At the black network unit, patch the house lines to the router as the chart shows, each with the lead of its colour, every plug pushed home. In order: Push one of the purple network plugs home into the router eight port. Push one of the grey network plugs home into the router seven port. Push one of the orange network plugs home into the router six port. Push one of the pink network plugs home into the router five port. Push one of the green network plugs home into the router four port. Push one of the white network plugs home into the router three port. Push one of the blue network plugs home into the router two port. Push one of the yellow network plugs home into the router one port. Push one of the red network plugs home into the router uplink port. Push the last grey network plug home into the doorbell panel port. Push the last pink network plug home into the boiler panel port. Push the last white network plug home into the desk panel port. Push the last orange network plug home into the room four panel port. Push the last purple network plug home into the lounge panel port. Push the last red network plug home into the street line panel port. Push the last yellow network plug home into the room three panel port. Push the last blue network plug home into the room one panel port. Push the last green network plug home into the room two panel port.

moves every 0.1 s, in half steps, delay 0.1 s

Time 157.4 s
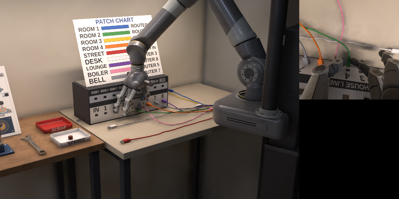C518 R485639666497600508426503433008t500483675i530595676m500514677r470595676e558504640

R496500505
R496500505
R494500504
R494500504
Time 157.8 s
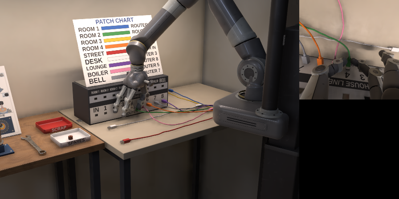C518 R484639666496600508426502433008t500483675i530595676m500514677r470595676e558505641

R496498505
R496498507501498503500
R495500509503496503500
R494500511505494504500
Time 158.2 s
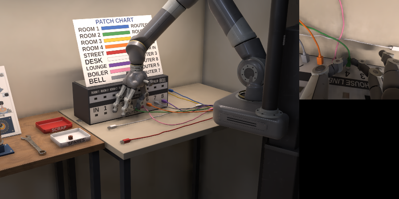C518 R484639667495600508426502432008t500483675i530595676m500514677r470595676e558505641

R492500510
hold
R496500507
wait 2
R499500502500500500500
hold
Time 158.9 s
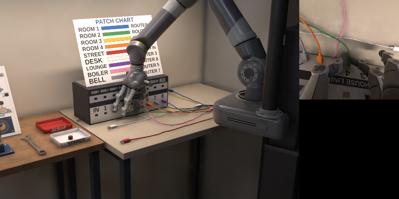C518 R483639668494599509428502431008t500483675i530595676m500514677r470595676e558505641

hold
hold
R500500500
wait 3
R497500503502500501500t500517492i500499500m500474487
R496500505503500503500t500505498i500499500m500492497
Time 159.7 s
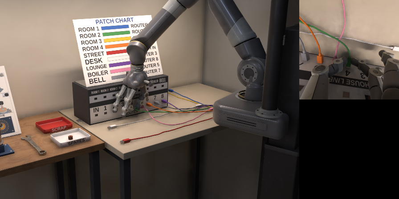C518 R483639668494599509428502431008t500483675i530595676m500514677r470595676e558504641

R496500505505500504500t500499500i500501500m500501500
R499500504505500504500t500498500i500501500m500502500
R503504492502504507500t500498500m500502500
R508506482501508511500
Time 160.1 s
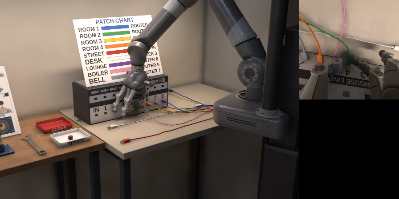C518 R483639668492599512428503431012t500481675i530596676m500516678r470595676e558504640

R515506475500510513500
R514504477501508511500t500499501i500529481m500497501r500530481
R509502486500506506500
R504502495m500496500
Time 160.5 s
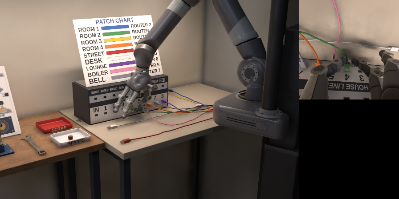C518 R485640664485598514423497436015t500479675i530600674m500517678r470600674e561501636

R500502500m500495500
R499500502m500495500
R497500503m500495500
Rm500495500
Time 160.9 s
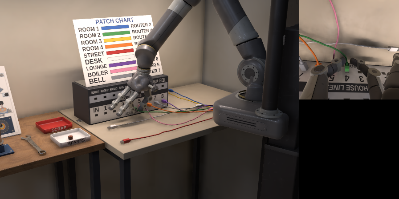C518 R486640663484598514423496437010t500478676i530624657m500512678r470624657e561501636

R499500502m500495500
Rm500495500
Rt500502499m500499499
Rt500509497i500498502m500489495r500498502
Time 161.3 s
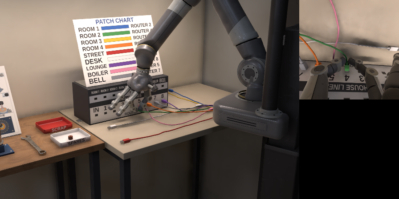C518 R485640664484598514423496437005t500478676i530624657m500506678r470625657e561501636

Rt500520492i500494505m500475485r500495504
R496500499t500529486i500493506m500462474r500493506
R494500498t500524489i500492506m500467479r500493506
R492500497t500519492i500492506m500473484r500492506
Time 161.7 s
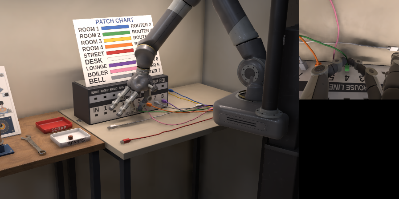C518 R485640664484598514423496437000t500481675i530620661m500504677r470620661e561501636

R492498499t500522490i500492506m500469480r500492506
R492498504t500525488i500492505m500464476r500492506
R492500506t500528486i500492505m500460472r500492505
R490500511t500531484i500492505m500457468r500493505
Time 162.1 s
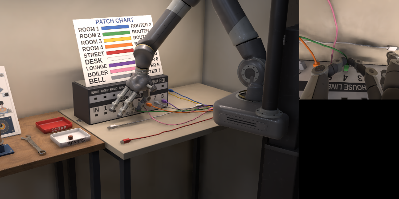C518 R484640663485598513422496437000t500481675i530611668m500504677r470612667e560501636

R486500516t500532483i500492505m500455466r500497502
R484498522i500492505r500497502
R483496526i500494503r500501499
R480496529
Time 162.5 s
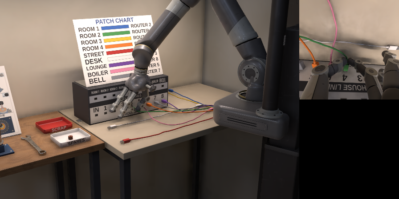C518 R483641664485598513422497437000t500482675i530601674m500504677r470605672e559502637

R481498525
R487498514i500498501
R495500503i500497501
R499500496
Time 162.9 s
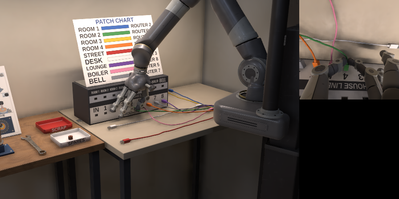C518 R483640665486598513422497437000t500482675i530598675m500504677r470603673e559502638

R503500492
R502500494
R501500496
hold
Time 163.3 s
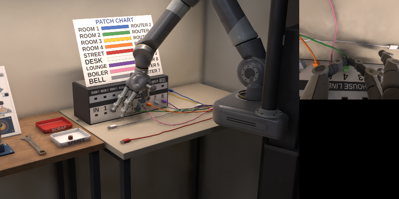C518 R483640664484598514422496437000t500482675i530595676m500504677r470603673e560501636

Rm500456466
Rm500456467r500506496
R501498496t500523488i500508496m500468478
R502496494500498500500t500508497i500517491m500495494r500513491
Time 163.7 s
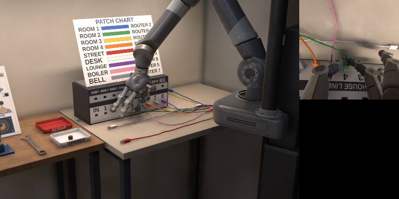C518 R484640664484598514422496437000t500482675i530595676m500504677r470604673e560501636

R506488483500490500500t500496501i500527483m500515501r500519486
R510478472499480497500t500495501i500522484m500518501
R509474455497464497500t500494501i500514489m500519503r500511491
R503476446499450497500i500507494m500509501r500505496
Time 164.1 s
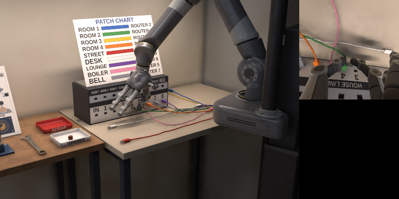C518 R485637660484598512430497429015t500478676i530620661m500517677r470620661e563500635

R497484446497442495500t500498500m500502500r500504496
R488490447498438493500t500500499i500501499
R479494449499438496500t500501500
R476496452499438496500t500501500m500499500
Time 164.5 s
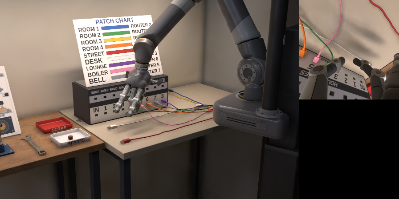C518 R483634648484599503469498405023t500476676i530625657m500522678r470624658e567499637

R470496458500438494500
R466498463500438494500
R460502468501438496500
R458504473501438496500
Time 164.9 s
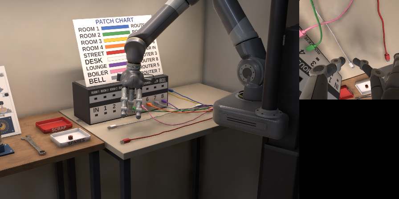C518 R476633638488599497516499401021t500477676i530625657m500521678r470625657e563503642

R455506478501438496500
R455510485503440497500
R459512490503448497500
R468514495503458499500
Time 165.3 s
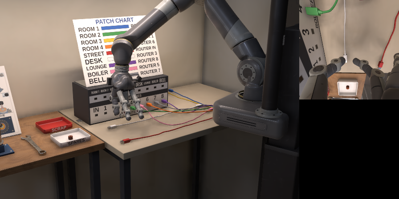C518 R466635634494600494559499419021t500477676i530625657m500521678r470625657e554511648

R479518499502476501500
R487518500
R493512502
R497506501500500500500
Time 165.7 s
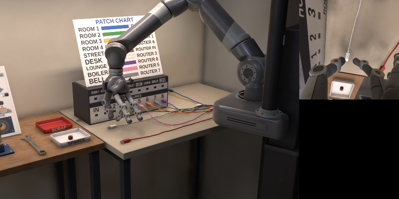C518 R462639634495600494571500429021t500477676i530625657m500521678r470625657e548516650

hold
hold
hold
R504512506499498502500
R507528511
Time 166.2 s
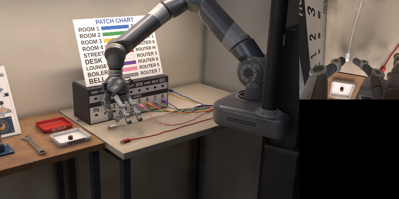C518 R462639634495600494571500430021t500477676i530625657m500521678r470625657e548517651

R505534510
R501532504
R500526500
R502518501
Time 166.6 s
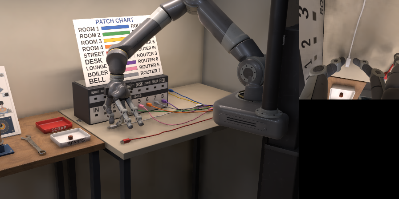C518 R463646636494600494572500430021t500477676i530625657m500521678r470625657e546520653

R500508500
Rt500504500m500496500
hold
Rm500496500
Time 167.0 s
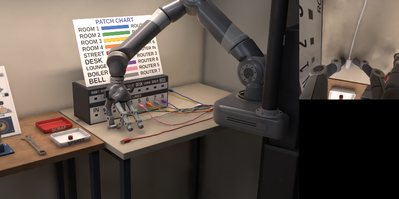C518 R462647636494600494572501430020t500478675i530625657m500521678r470625657e545520653

R503506499t500504500m500496500
Rt500505500m500496500
Rm500496500
Rt500501500m500499500
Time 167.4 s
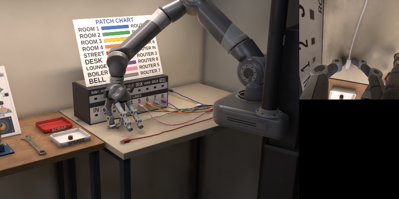C518 R462647636493600495572501430013t500480676i530625657m500516678r470625657e545520653

Rt500505498i500497503m500493497r500497503
Rt500509496i500493506m500486494r500493506
Rt500512495i500493506m500483492r500493506
R503500497i500492506r500492506
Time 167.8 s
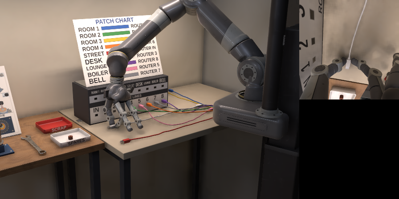C518 R462647636493600495572501430011t500481676i530622659m500515677r470623659e545520653

R503486497i500492506m500484494r500492506
R503472499i500492506r500492506
R502464501500500500500i500492505m500485494r500492505
R500472500i500492505r500492505
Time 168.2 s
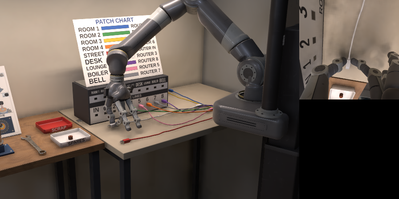C518 R463645636494600494572500430010t500481675i530613666m500514677r470613666e547519652

Ri500492505r500492505
Ri500492505r500492505
Ri500492505r500492505
hold
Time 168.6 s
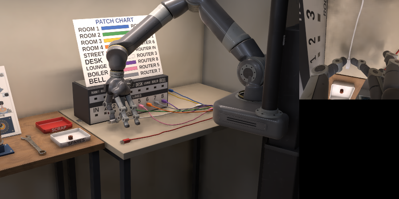C518 R463641636494600494572500430010t500481675i530604672m500514677r470604672e548517652

R502498501t500513495i500497501m500482492
R504486499500506500500t500521491i500500499m500470485r500500499
R512470496500516500500t500525488i500500499m500465480r500500499
R526462492500532500500t500525488i500498501m500464479r500499500
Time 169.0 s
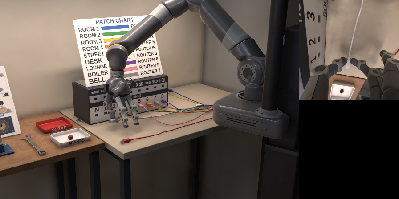C518 R463640636494600494570500429009t500482675i530598675m500514677r470598675e549516651

R536464493502548501500r500497501
R542472500502556501500i500497502
R543480504500560500500r500497501
R540490513501560498500
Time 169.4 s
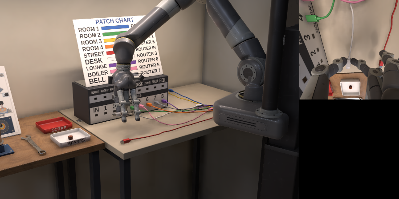C518 R470632635492600498543501410008t500482675i530596676m500514677r470596675e557507644

R535498520501560498500
R527506526501560498500
R523510533501560498500
R514514539503560499500
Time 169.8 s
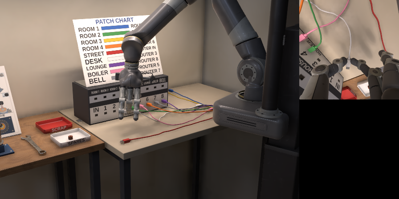C518 R478632639492600502497502400008t500482675i530595676m500514677r470595676e561502638

R507514541503560499500
R500518542500560500500
R495520545500558500500
R490518543503550499500
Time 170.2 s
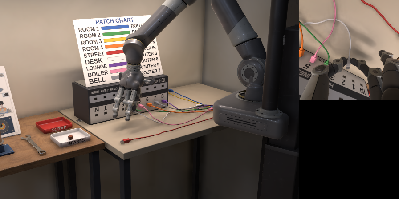C518 R480634646494600505458503409008t500482675i530595677m500514677r470595676e559502637

R486514535503542499500
R487512527500524500500
R485506525
R487502519502500501500
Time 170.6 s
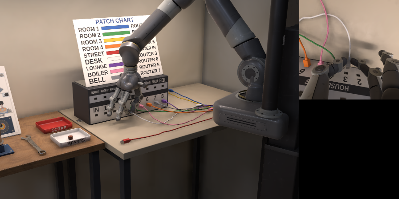C518 R478639656497600507428503431008t500482675i530595677m500514677r470595676e554506639

R492500512
hold
hold
hold
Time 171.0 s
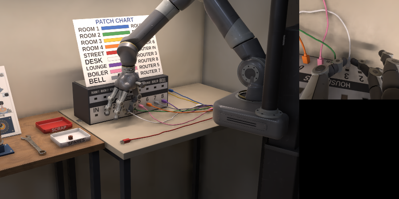C518 R475639659497600508428504431008t500482675i530595677m500514677r470595676e553507640

R500500500
hold
R497500503499504502500
R494500504499506502500
R496500507
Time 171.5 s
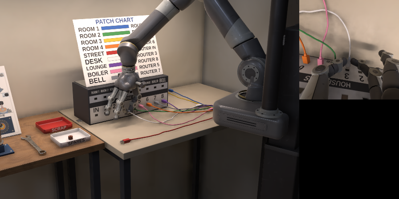C518 R475639659497600508427503432008t500482675i530595677m500514677r470595676e553507640

R496500505
R498500506
R498500506
R496500505
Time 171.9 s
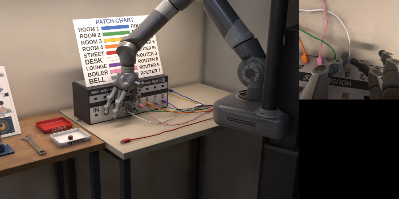C518 R474639660496600508426503433008t500482675i530595677m500514677r470595676e552508640

R496500507502498501500
R495500509503496503500
R495502509505496504500
R495500509
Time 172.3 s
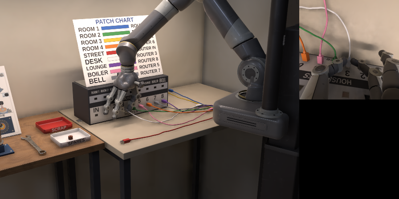C518 R474639661496600509427503432008t500482675i530595677m500514677r470595676e552508640

R496500507502498501500
hold
hold
R499500502500500500500
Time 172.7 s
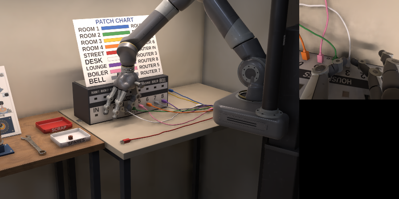C518 R474639662495599510428504431008t500483675i530595677m500514677r470595676e552508640

hold
hold
R499500502
R500500500
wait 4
R499500504502500501500t500513495m500480492
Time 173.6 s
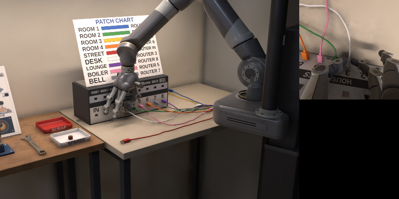C518 R474639661495599510428504431008t500483675i530595677m500514677r470595676e552508640

R498500506503500503500t500501500m500499500
Rt500498500m500501500
R499502502503500503500t500497500m500502500
R504504493504504508500m500501499
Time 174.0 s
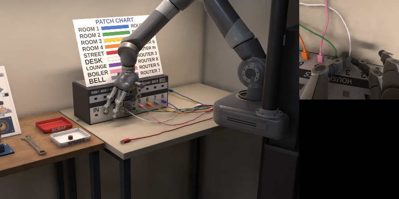C518 R474639662494599511428504431011t500481676i530595677m500516678r470595676e552507639

R511504480500508513500i500502499m500501500r500502499
R514504477499510515500t500499500m500501500
R513506481500510513500i500530480m500497500r500530481
R509504486500506506500i500529481m500496500
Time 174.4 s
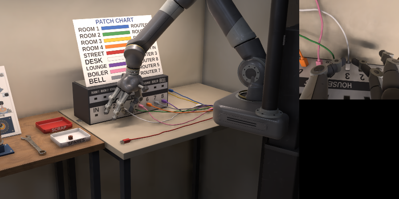C518 R475640659486598513424498435015t500479676i530596676m500517678r470596675e555504636

hold
Rm500496500
R497500501m500496500
R497500501m500496500
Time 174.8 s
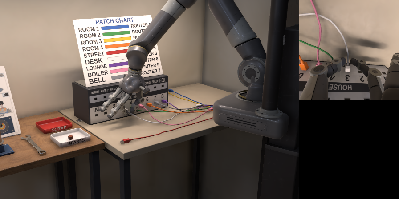C518 R476640657484598514423496437011t500479676i530623658m500513678r470624657e556503635

Rm500496500
R499500502m500496500
Rt500503499i500501499m500496498r500499501
Rt500513496i500498502m500483492r500495504
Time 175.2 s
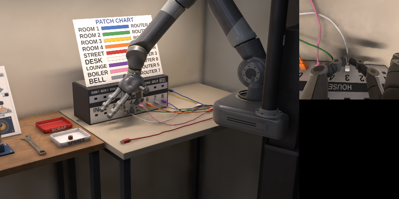C518 R476640657484598514423496437006t500479676i530623658m500508678r470625657e556503635

Rt500504500i500501499m500496500r500500499
Rt500503501m500503502r500501499
R498500499t500508497i500501499m500489495r500501500
R496500499t500516493i500496503m500477488r500495504
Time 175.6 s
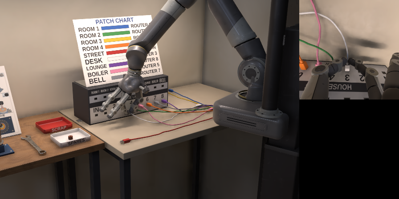C518 R476640657484598514423496437002t500481676i530622659m500506678r470623658e556503635

R494500500t500516493i500492506r500493506
R494498500i500491507r500489508
R493498502t500518492i500494504m500473485r500493505
R494500506t500521490i500498501m500468481r500496503
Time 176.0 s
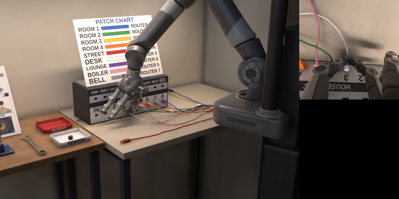C518 R475640657484598513423496437000t500483675i530610669m500506677r470611668e555504635

R492500512t500525488m500464477
R488498517t500528486i500502499m500460473r500501499
R485498520t500530483m500457468
R485500520t500532482m500455466
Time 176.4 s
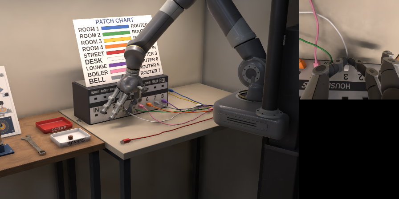C518 R474640658485598513423496437000t500483675i530605672m500506677r470607671e555504636

R483500524501500503500
R480498527t500531483
R485498520
R495500509
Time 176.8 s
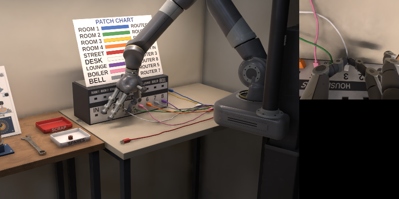C518 R474640658485598512422496437000t500484675i530607671m500506677r470603673e554505637

R500500500
R504500495
R504500495
hold
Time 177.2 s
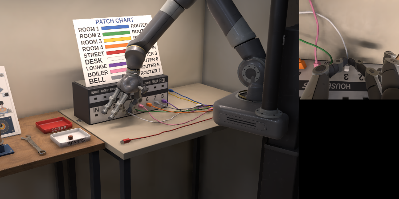C518 R475640658484598513422496437000t500484675i530607671m500505677r470603673e555504635

Rt500530484m500456468
Rt500525487i500499501m500462475r500503498
Rt500522490i500497502m500467480
Rt500517492i500501499m500475485r500506496
R501496498t500506497i500510492m500494495r500514490
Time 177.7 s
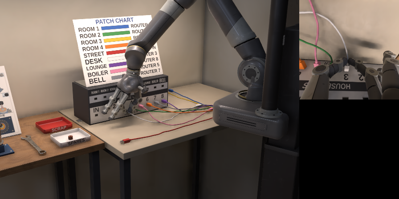C518 R475640658484598514423496437000t500483675i530606672m500505677r470602674e555504635

R510486495t500496500m500512500r500521484
R524474491t500494501i500519485m500516501
R551466498t500492501i500517486m500517501
R573468514499500497500t500495501m500509501r500508493
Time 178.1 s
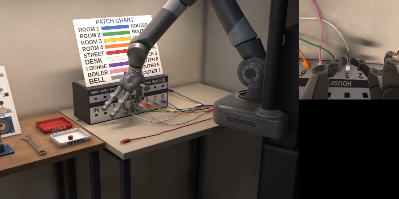C518 R478637656484598514423496437013t500480675i530615665m500516677r470617664e558502634

R588480534497498497500m500502501r500507494
R592490546i500505496
R594496553499498497500i500505496
R593498555499498496500
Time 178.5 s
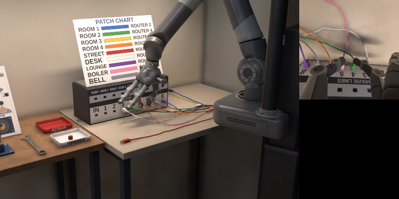C518 R498633664484598512424496436021t500477676i530622659m500522678r470623659e572495632

R591500561497498495500i500501499
R589500562i500501499
R586500563499500497500
R586498565499498496500
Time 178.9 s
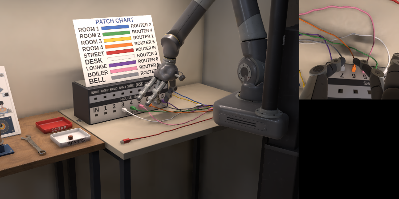C518 R518632677486598511424497435021t500477676i530623658m500521678r470624658e583492633

R586500565
R585500567499500497500
R583498568499498497500
R579498571499498496500
